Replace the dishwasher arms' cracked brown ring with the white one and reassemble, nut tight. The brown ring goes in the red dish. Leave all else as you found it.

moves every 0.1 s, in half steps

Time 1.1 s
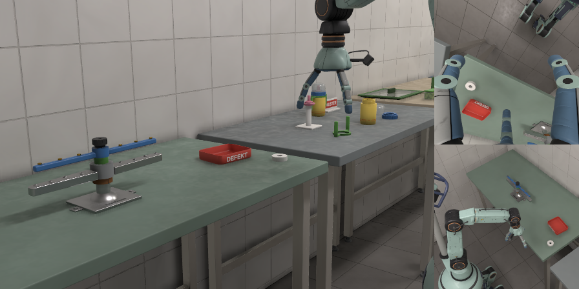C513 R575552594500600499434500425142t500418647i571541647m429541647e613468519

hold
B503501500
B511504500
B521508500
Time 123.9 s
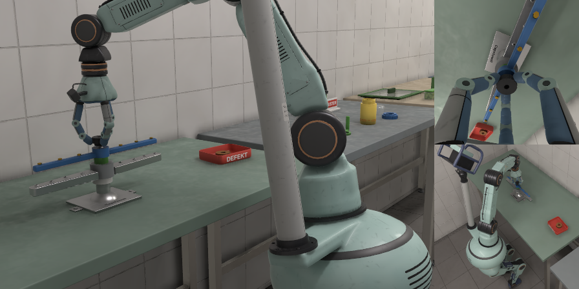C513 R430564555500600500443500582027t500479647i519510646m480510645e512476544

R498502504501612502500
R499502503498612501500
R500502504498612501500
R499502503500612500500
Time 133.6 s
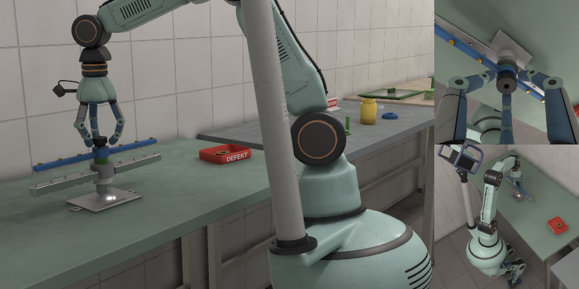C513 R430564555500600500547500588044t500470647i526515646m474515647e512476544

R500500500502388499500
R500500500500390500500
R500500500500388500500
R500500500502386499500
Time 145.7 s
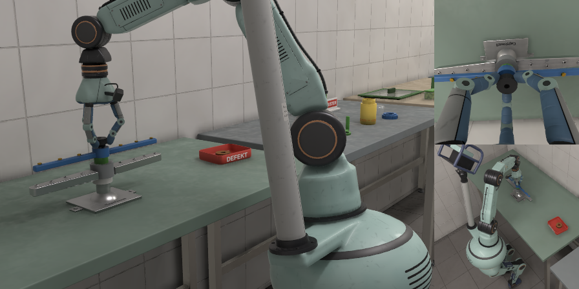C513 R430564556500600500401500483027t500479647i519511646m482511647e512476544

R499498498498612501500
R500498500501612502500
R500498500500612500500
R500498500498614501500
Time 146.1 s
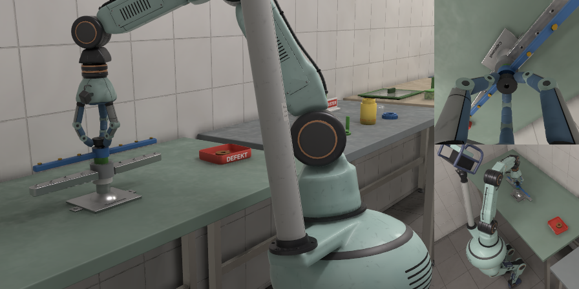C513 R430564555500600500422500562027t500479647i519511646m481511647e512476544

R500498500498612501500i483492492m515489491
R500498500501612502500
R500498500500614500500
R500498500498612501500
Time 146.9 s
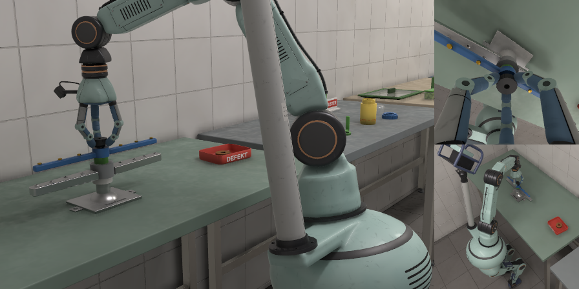C513 R430564555500600500570500571027t500479647i519511646m481511647e512476544

R500498500500610500500
R500498500500598500500
R500498500498582501500
R500498500500550500500
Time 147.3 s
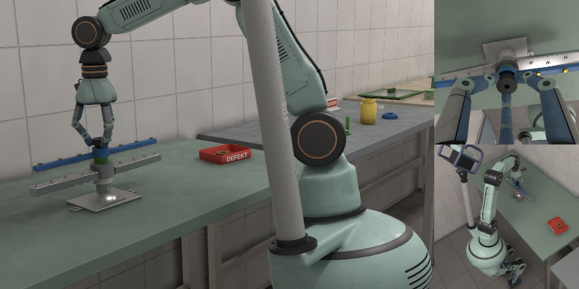C513 R430565555500600500599500513027t500479647i519511646m481510646e512476544

R500498500500518500500
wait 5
R500496500
hold
hold
Rt500507497i492495496m509495496
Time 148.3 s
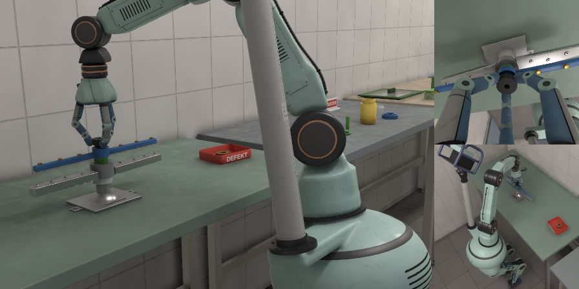C513 R430564555500600500600500510027t500479646i519511646m481511647e512476544

R500496500500496500500t500499500i500499500m501500500
R500498500500486500500t500498500i502501500m498501500
R500498500500470500500t500496500i503502500m497502500
R500498500502438499500t500493500i506503500m494504500
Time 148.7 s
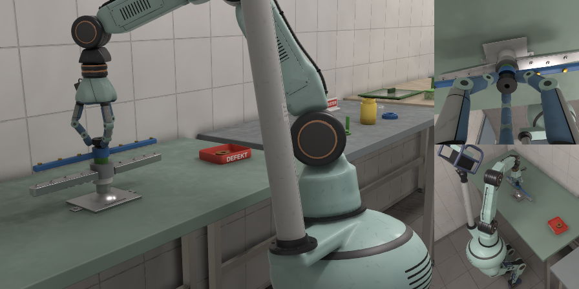C513 R430564555500600500598500521032t500476647i521513647m479512647e512476544

R500500500502406499500t500493500i506503500m495504500
R500502500500392500500t500496500i504502500m496502500
R500500500500390500500m499501500
R501500502502388499500
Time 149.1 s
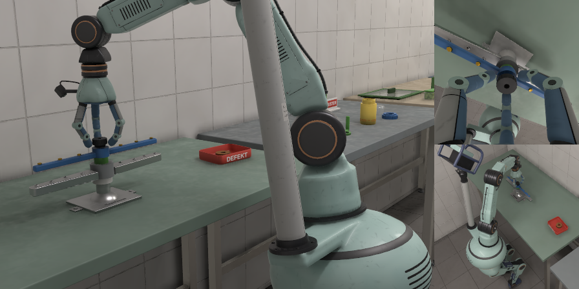C513 R429564555500600500557500582044t500470647i526515647m474515647e512476544

R502500499502386499500
R502500499500388500500
R500500500500388500500
R500500500502388499500
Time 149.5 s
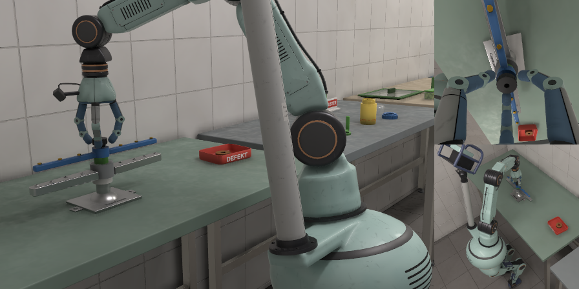C513 R430564555500600500477500597044t500470647i526515647m474515647e512476544

R500500500502388499500
R500500500502388499500
R500500500502388499500
R500500500502390499500
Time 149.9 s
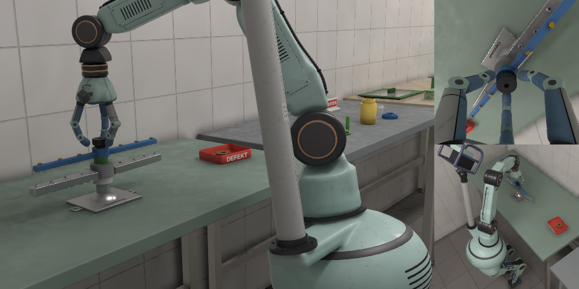C513 R430564555500600501412499548044t500470647i526515647m474515647e512476544

R500500500499402498500
R500500500499440498500
R498500501500478500500
R500500500
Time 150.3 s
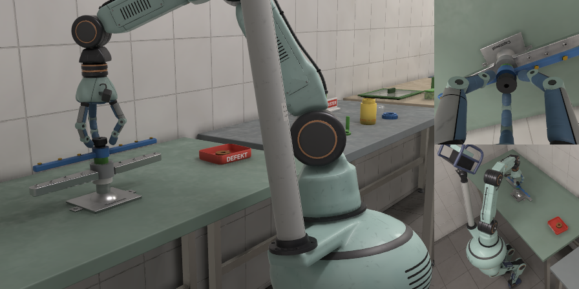C513 R430564555500600500400500503044t500470647i526515647m474515647e512476544

hold
R500500500t500505500i496497500m505497500
hold
Rt500505500i496497500m505497500
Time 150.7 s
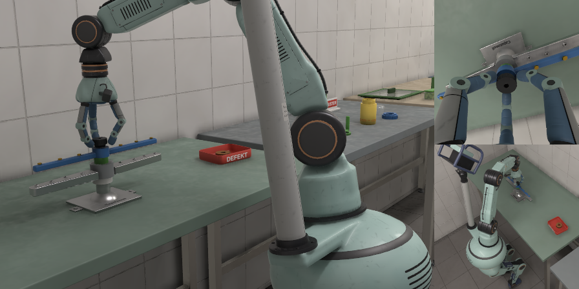C513 R430564555500600500400500503038t500474647i524514647m477513647e512476544

Rt500505500i495497500m505497500
Rt500505500m505497500
Rt500501500i495498500m505497500
Rt500505498i495497498m506496497
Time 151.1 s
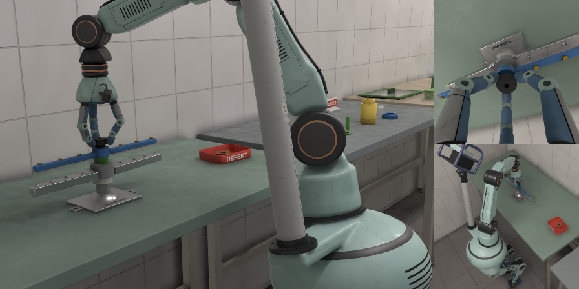C513 R430564555500600500400500503031t500476647i520512647m480512648e512476544

Rt500513494i485491492m516491491
Rt500521490i476486485m525485484
Rt500522489i474485483m527484482
R500498500500502500500t500519491i477488487m523486486
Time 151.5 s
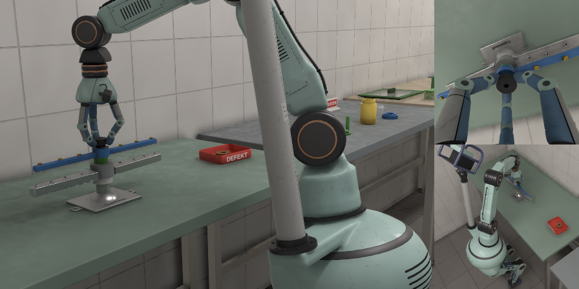C513 R430564555500600500400500503027t500478646i519510646m482511646e512476544

R500498500500520500500t500515493i482490490m519489489
R500498500500540500500
R500498500500566500500
R500498500500588500500m519488489
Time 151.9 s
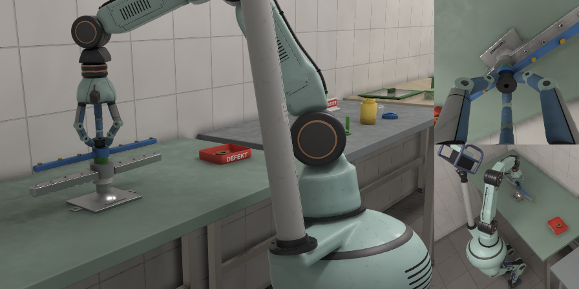C513 R430564555500600500408500540027t500478646i519511646m482511647e512476544

R500498500498598501500
R500498500499598503500t500517492i479489488m521486487
R500498500500598500500t500519490i477487486m523485485
R500498500500600500500t500521489i474486484m526484483
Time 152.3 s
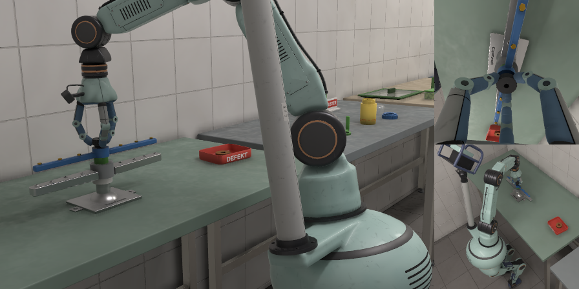C513 R430564555501600500458500591027t500478646i519511646m482511646e512476544

R500498500498600501500
R500498500499598503500
R500498500498600501500t500521490
R500498500500598500500
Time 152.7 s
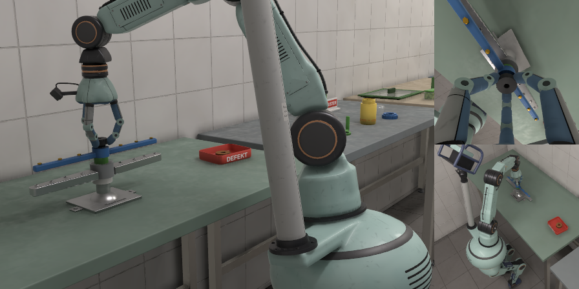C513 R430564555500600500531500595027t500478646i519510646m482511646e512476544

R500498500500600500500
R500498500499598503500t500519491i476488486m523485485
R498498501499590503500t500521489i473488484m524481483
R500498500500580500500t500520490i471492484m522477483
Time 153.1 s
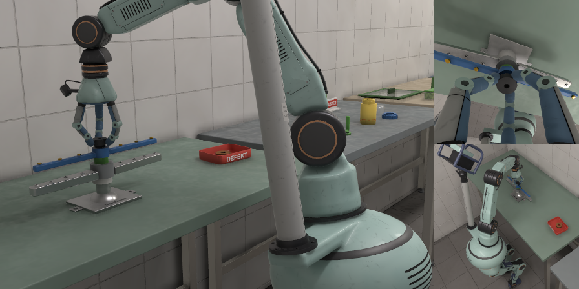C513 R430564555500600500584500554027t500479646i521505646m486516646e512476544

R500498500500570500500m520475484
R500498500500560500500t500520490i469496484m518473484
R501498502500550500500
R501498502500540500500i468499484m516472484
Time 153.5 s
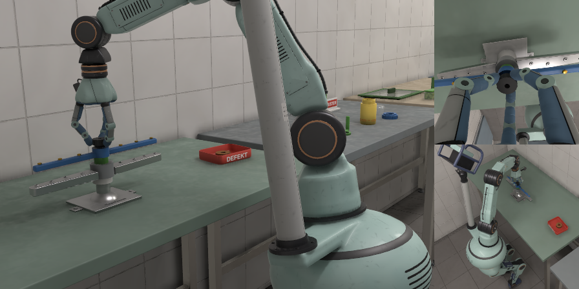C513 R430564556500600501599500516026t500479646i521502645m486517646e512476544

R501498502500524500500i468502485m516470483
Ri470504486m516468483
Ri470505486m516467482
R501498497500502500500i470506486m515466482
Rt501516493i476503490m513474487
Rt500506498i493500498m506493497
R501496497t500499500i501500500m499500500
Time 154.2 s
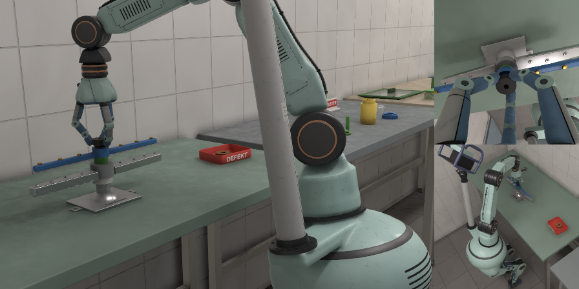C513 R430564556500600500600500510027t500478646i520502645m486518646e512476544

Rt500497500i503501500m497501500
R501494497t500495500i503503500m495501500
R501486497t500483500i514513500m482506500
R500476500i517515500m483503500
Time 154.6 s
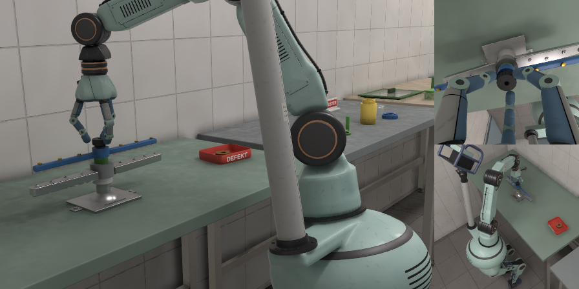C513 R430562555500600500600500509046t500467647i528509646m477521646e512476544

R500462500t500489500i511515500m486501500
R500450500t500497500i503508501m494498500
R500440500i498503501
R500436500m499499500
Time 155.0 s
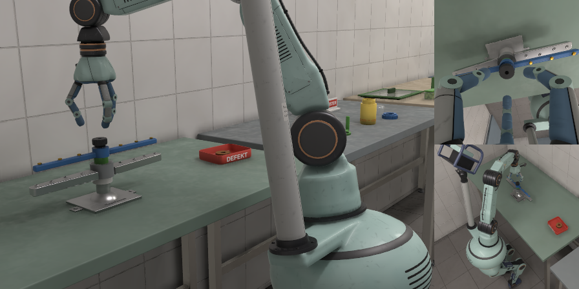C513 R430550555500600501600500509063t500461647i535520647m467520646e514474544

R500440500
R501448502
R500460500
R502474499
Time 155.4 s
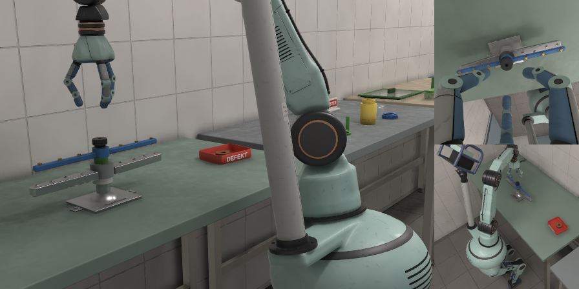C513 R430540555500600500600500509062t500461647i534519647m467520646e516474543

R500488500
hold
hold
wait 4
R500502500
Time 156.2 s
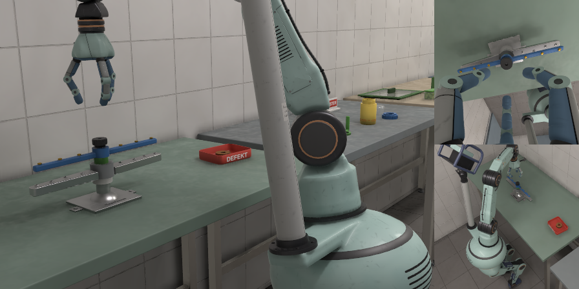C513 R430539555500600500600500509062t500461647i534519647m467520646e516474543

hold
hold
hold
hold
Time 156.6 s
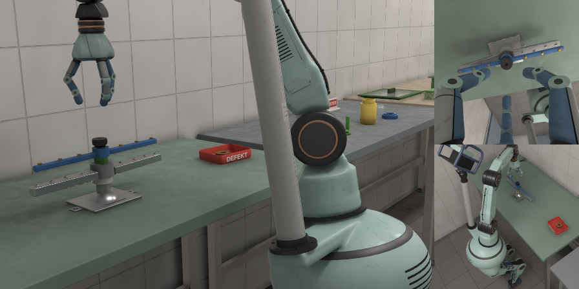C513 R430539555500600500600500509062t500461647i534519647m467520646e516474543

hold
hold
hold
hold
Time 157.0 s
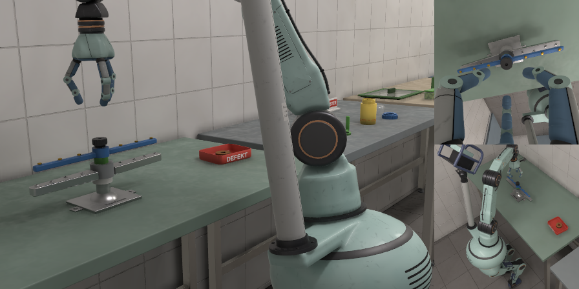C513 R430539555500600500600500509062t500461647i534519647m467520646e516474543

done
